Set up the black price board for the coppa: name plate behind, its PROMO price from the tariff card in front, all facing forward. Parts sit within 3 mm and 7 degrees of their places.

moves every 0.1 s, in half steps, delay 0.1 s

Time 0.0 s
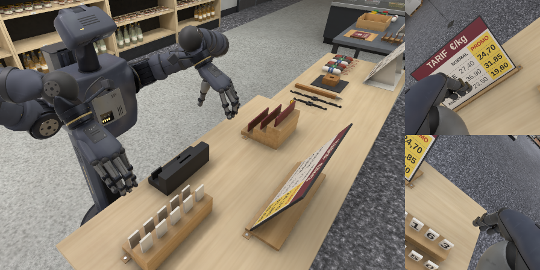C537 R449614365500600500579500439096t515488623i521606624m504606625r487607622l472604602e349562379 L510612433500600500421500561096t515512623i521394624m504394625r487393622l472396602e515592521

hold
B496500506
B489500518
B482500529
R498496508 L496496509 B482499529
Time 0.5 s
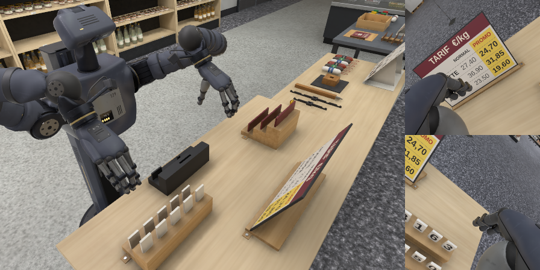C537 R451615368500600501581500442096t515488623i521606624m504606625r487607622l472604602e349562379 L510613438500600500419500558096t515512623i521394624m504394625r487393622l472396602e512592524

B489500517
R501500497 L501500497
hold
hold
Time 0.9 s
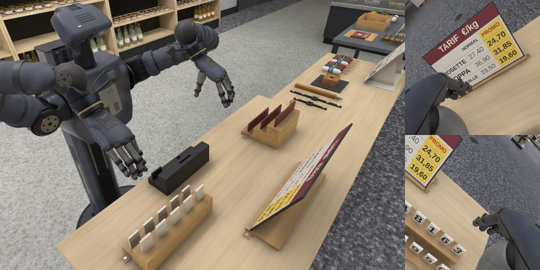C537 R453614374500600500584500445096t515488623i521606624m504606625r487607622l472604602e352561380 L508612447500600500416500555096t515512623i521394624m504394625r487393622l472396602e506592535

hold
hold
hold
hold
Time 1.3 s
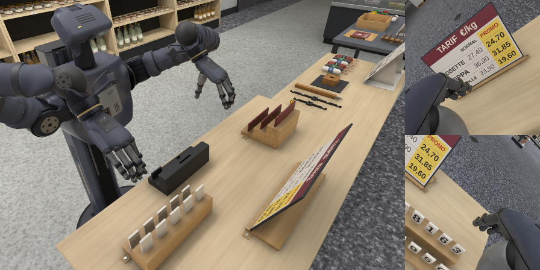C537 R452614374500600500584500445096t515488623i521606624m504606625r487607622l472604602e351562380 L508612447500600500416500555096t515512623i521394624m504394625r487393622l472396602e506592534

hold
hold
hold
Li499500500m500505500r500501500
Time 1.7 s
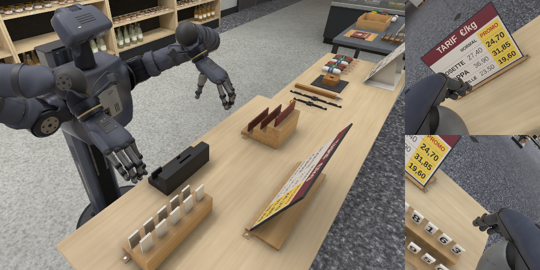C537 R453614373500600500584500445096t515488623i521606624m504606625r487607622l472604602e351562380 L508612446500600500416500555096t515512623i521394624m504394625r487393622l472396602e506592534

Li497500500m500529496r500518501l500505503
Li496500500m501553477r500547490l503533506
Li495500500m502553460r502563461l507560489
Lm502531455r503544450l507557460
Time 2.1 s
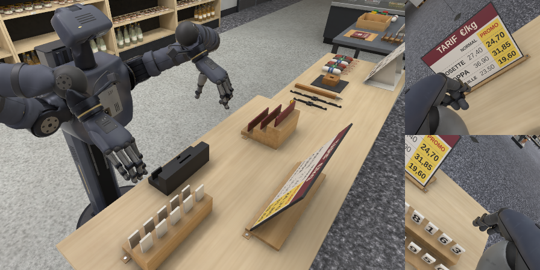C537 R453614373500600500584500445096t515488623i521606624m504606625r487607622l472604602e351562380 L508612446500600500416500555081t515512623i518395624m505437612r487428618l474417609e506592534

Lm501511471r502518458l502530455
Ll501505469
Ll501499489
Lr500500497l501500496
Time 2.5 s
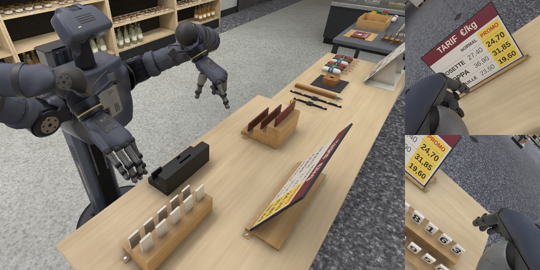C537 R453614373500600500584500445096t515488623i521606624m504606625r487607622l472604602e351562380 L508612446500600500416500555071t515512623i515395624m506457575r490460568l478461562e506592534

hold
Rm500497500
Ri498500500m500480498r500487501l500497502
Ri496500500m500453483r500460494l502476507
Ri495500500m502444459r502439468l506444494
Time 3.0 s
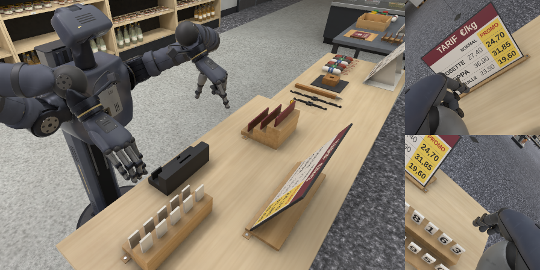C537 R453614373500600500584500445096t515488623i521606624m504600625r487604622l472604603e351562380 L508612446500600500416500555071t515512623i515395624m506457575r490460566l479461560e506592534

Rm503461454r503449451l507439465
Ri498500500m502485467r502476453l504462454
Rr501496474l501491464
Rl500500488
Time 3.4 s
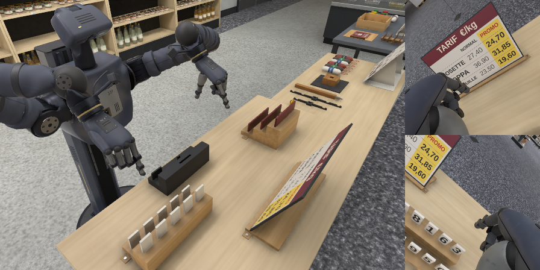C537 R453614373500600500584500445071t515488623i516604624m506544578r490540576l479538575e351562380 L508612446500600500416500555071t515512623i515395624m506457575r490460566l479461560e506592534

Rr500500498l501500498
Rr500500499l501500498
Rl500501497
hold
Rt500505501i500495501 L505502504t500495502i500511502
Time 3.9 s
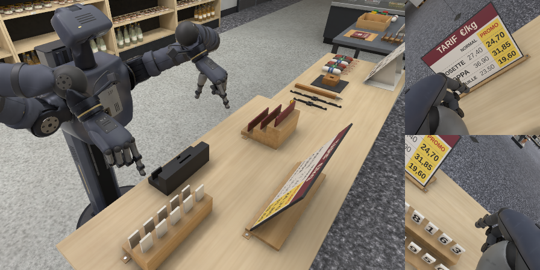C537 R453614373500600500584500445072t515488623i516605624m506544575r490540566l479538561e351562380 L508612446500600500416500555071t515512623i515395624m506457575r490460566l479461560e506592534

Rt500512501i500489501 L516508514t500488502i500517502
Rt500512501i500488501l501500500 L530516527t500489501i500516501
Rt500513500i500487500 L546526541500502500500t500488500i500511500
Rt500512500i500487500 L558532551t500491500i500511500
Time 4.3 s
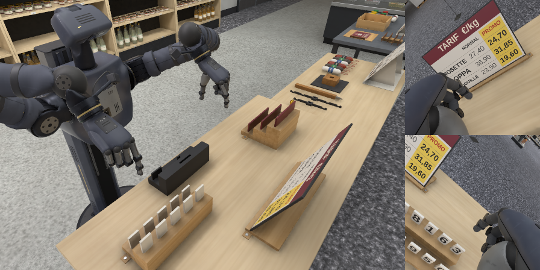C537 R453614373500600500584500445056t515498624i516595625m506544575r490540566l478539560e351562380 L511614449500600500416500555053t515502625i515410626m506457575r490460566l479461560e507594537

Rt500513500i500487500 L562534555500502500500t500489500i500512500
Rt500513500i500487500 L565534556500504500500t500489500i500511500
Rt500511500i500488500 L566534558t500490500i500512500e490532564
Rt500510500i500488500 L566534558500502500500t500490500i500513500e487528561
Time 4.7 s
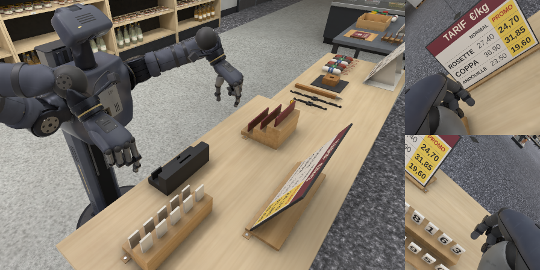C537 R453614373500600500584500445033t515513624i516579625m506544575r490540566l479539560e351562380 L525621461500600500418500557034t515490625i515424626m506457575r490460566l479461560e507602550

Rt500509500i500489500 L566536558500504500500t500491500i500508500
Rt500509500i500496500 L565536556t500490500i500506500
Rt500509500i500496500 L565536556500504500500t500489500
Rt500505499i500493499m500500499 L566534558t500494499i501509498m500500499r500500499l500500499
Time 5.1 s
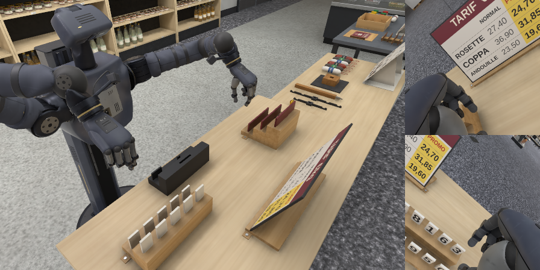C537 R453614373500600500584500445015t515525624i516566625m506544575r490540566l479539560e351562380 L539629473499600500419500559017t515478625i515435626m506457574r490460566l479461560e504609562

Rt500499500i499500500m500499500 L566534558499502498500t500499500i500501500m500499500r500500499
Rt500505499i500495499m500500499 L565534556499504498500t500495499i500504499
Rt502520494i503483494m500500498r500500498l500500498 L563536557t501484496i502512496m500500498r500499498l500499498e485510528
Rt500502500i500500501m500501500r500499500l500501500 L563536557500502500500t500497500i500498500m501500500r500500501l500500501
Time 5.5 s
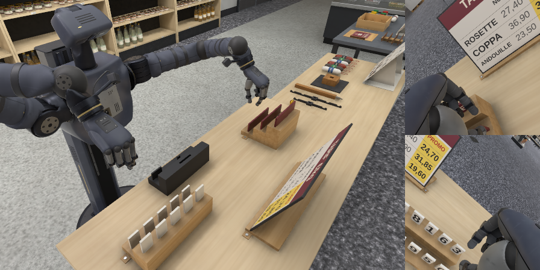C537 R453614373500600500584500445009t515529624i515563625m506543574r490540566l479539560e351562380 L553636486500600500421500561009t515472624i516439625m506456574r490460566l479461559e501614569

Rt501506498i501494498m500500499r500500499l500500499 L565534556500502500500i499494501m500500501r500500501l500500501
Rt499491503i498509503m500500501r500500501l500500501 L565536556500504500500m500500501
L562532554
Rm500500501 L553528547
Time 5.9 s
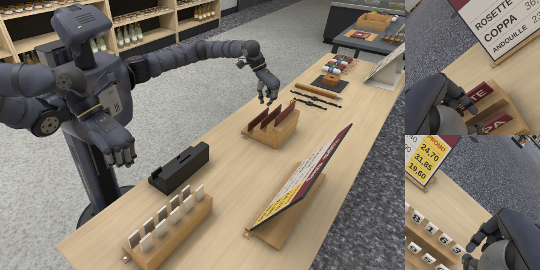C537 R453614373500600500584500445000t516537622i517555624m506544573r490540565l479539559e351562380 L567644498499600500422500563006t515468624i516439625m506456575r490460566l478461560e499616572

L542522537
L529516526501500497500
L515508512
hold
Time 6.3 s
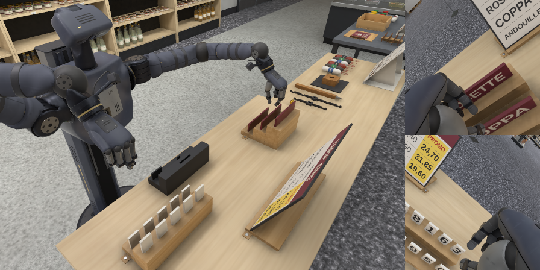C537 R453614373500600500584500445007t515531625i515562626m506544574r490540566l479539560e351562380 L577649506500600500422500563007t515469624i515438625m506456574r490460566l478461560e499618572

hold
hold
hold
L496516497
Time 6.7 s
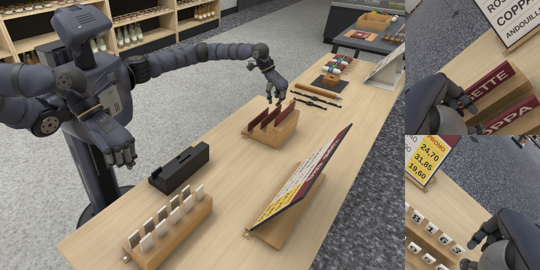C537 R453614373500600500584500445007t515531625i515562626m506544574r490540566l479539560e351562380 L578650507500600500422500563007t515469624i515438625m506456574r490460566l478461560e499618572

L494534497
L495548498501502502500
L498552501
L500546500
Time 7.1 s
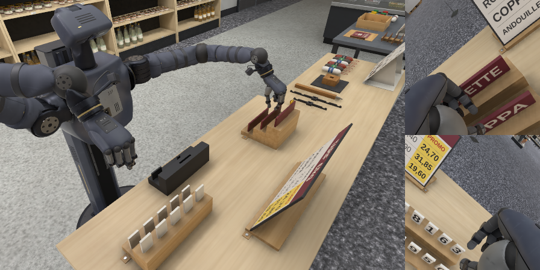C537 R453614373500600500584500445007t515531625i515562626m506544574r490540566l479539560e351562380 L577656506500600500423500564007t515469624i515438625m506456574r490460566l478461560e499620573

L500534500
L500518500
hold
hold
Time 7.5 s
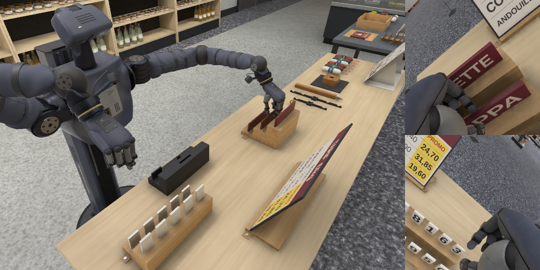C537 R453614373500600500584500445007t515531625i515562626m506544574r490540566l479539560e351562380 L577663506500600500423500564007t515469624i515438625m506456574r490460566l478461560e499622574

hold
Lt500494500i500504500
hold
hold
Lt500495500i501504500
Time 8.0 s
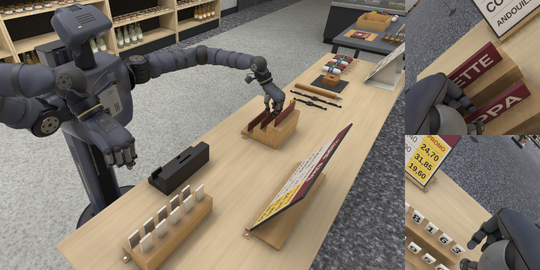C537 R453614373500600500584500445007t515531625i515562626m506544574r490540566l479539560e351562380 L577663506500600500423500564000t515464624i516441625m506456574r490460566l478461560e499622574

Lt500496500i501504500
Lt499495500i500503500
Lt500497499i500503499
Lt501493497i501507497m500500497r500500497l501500497
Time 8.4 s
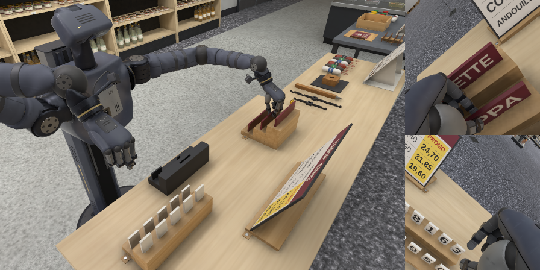C537 R453614373500600500584500445007t515531625i515562626m506544574r490540566l479539560e351562380 L577663506500600500423500564000t515461625i516442626m506456574r490460566l478461560e499622574

L500492500t501494497
L500472500t501491497i502509497m500500497r500500497
Re500500500 L489450492i501508498m500500497r500500497l501500497e500482500
L468434478m500500497r500500497e496476505
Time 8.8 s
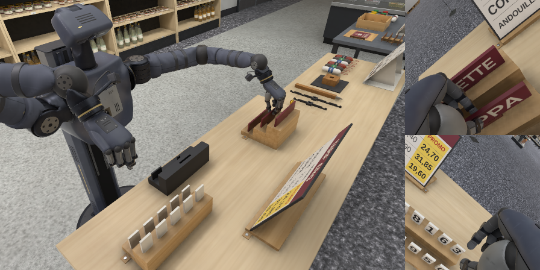C537 R453614373500600500584500445007t515531625i515562626m506544574r490540566l479539560e351562380 L577660506500600500423500564000t515461624i516443625m506456571r490460563l479461557e499622574

L446438460m500500497r500500497
L429456446t501492498m500500497r500499497l500499498
L419474439
L414488434m500500497
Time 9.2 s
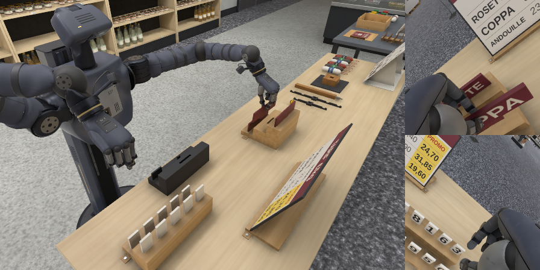C537 R453614373500600500584500445007t515531625i515562626m506544574r490540566l479539560e351561380 L564649497500600500423500564000t515461625i516443626m506456567r490460559l479460554e498618574

L414494434497500499500r499499499l500499499
L414498434
L412500435e510488481
L412500435
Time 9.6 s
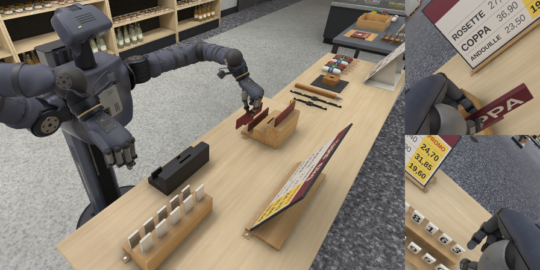C537 R453614373500600500584500445007t515531625i515562626m506544574r490540566l479539560e351561380 L546648483501600499423501564000t515461625i516443626m506456565r490459558l478459553e499618573

L414498434500500500500
L414500434
L414502434
L412502435
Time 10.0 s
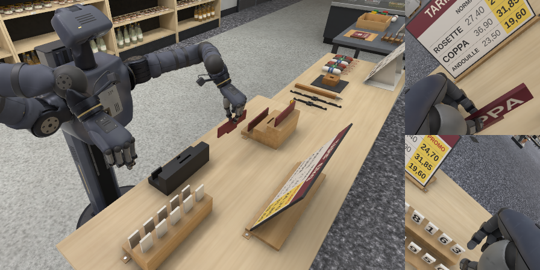C537 R453614373500600500584500445007t515531625i515562626m506544574r490540566l479539560e351562380 L527648469501600499423501564000t515461625i516443626m506456565r490459558l478459553e503615566

L412500435
L414500434e523478423
L414500434499500498500
L414500434
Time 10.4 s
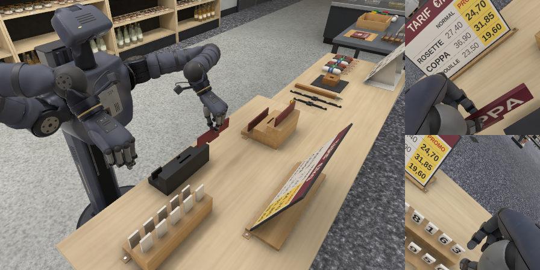C537 R453614373500600500584500445007t515531625i515562626m506544574r490540566l479539560e351562380 L508648454501600499423502564000t515461625i516443626m506456565r490459558l478459553e508613551

L415500436
L419500439
L428500447498500501500
L442500458e493482429
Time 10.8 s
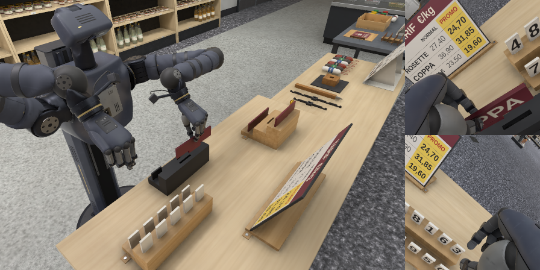C537 R453614373500600500584500445007t515531625i515562626m506544574r490540566l479539560e351561380 L490648441502600499423502564000t515461625i516443626m506456565r490459558l478459553e511609530

L463500472e494486454
hold
hold
hold
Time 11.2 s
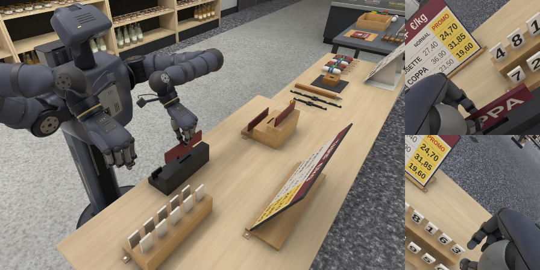C537 R453614373500600500584500445007t515531625i515562626m506544574r490540566l479539560e351561380 L484648436502600498423503563000t515461625i516443626m506456565r490459558l478459553e510607519

hold
L499498498499498498500
L499500498497494499500
L500518500497494499500
